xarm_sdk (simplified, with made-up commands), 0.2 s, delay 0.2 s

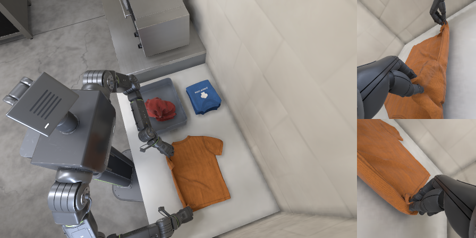R 437 -248 49, 10 5 -99, 86 50 11, 0, tips 12 35 106, 18 43 106, 2 40 106, -11 38 102, -23 40 92. L 323 34 79, 18 -10 -98, -86 46 -21, 0, tips 11 -33 105, 17 -43 106, 2 -41 106, -11 -39 103, -23 -40 91. Base. Camera 450 -215 1208, -7 39 -92, 100 6 -5
right.set_servo_cartesian([437.1, -247.8, 49.4, 173.7, 0.0, 120.1])
right.set_gripper_position(0)
right.move_thumb(11.6, 34.8, 105.6)
right.move_index(17.8, 43.2, 105.8)
right.move_middle(2.1, 40.4, 106.3)
right.move_ring(-10.9, 37.7, 102.3)
right.move_little(-23.1, 40.2, 92.0)
left.set_servo_cartesian([322.6, 33.6, 79.4, -167.9, -0.3, -118.4])
left.set_gripper_position(0)
left.move_thumb(11.1, -32.9, 105.4)
left.move_index(16.7, -42.9, 105.7)
left.move_middle(2.1, -40.8, 106.5)
left.move_ring(-10.8, -38.6, 102.6)
left.move_little(-23.3, -40.3, 91.5)
base.move(0.0, 0.0, 0.0)

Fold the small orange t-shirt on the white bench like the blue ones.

right.set_servo_cartesian([453.9, -240.6, 46.3, 176.0, 0.2, 120.1])
right.move_thumb(15.4, 61.1, 94.7)
right.move_index(16.2, 27.0, 98.9)
right.move_middle(4.1, 32.3, 102.2)
right.move_ring(-10.9, 37.6, 102.3)
right.move_little(-23.1, 40.9, 91.9)
left.set_servo_cartesian([369.0, 52.3, 67.1, -172.9, -0.3, -112.9])
left.move_thumb(15.7, -59.8, 92.9)
left.move_index(16.3, -27.5, 99.7)
left.move_middle(3.9, -32.2, 101.9)
left.move_ring(-10.8, -38.5, 102.5)
base.move(0.0, -0.1, 0.0)
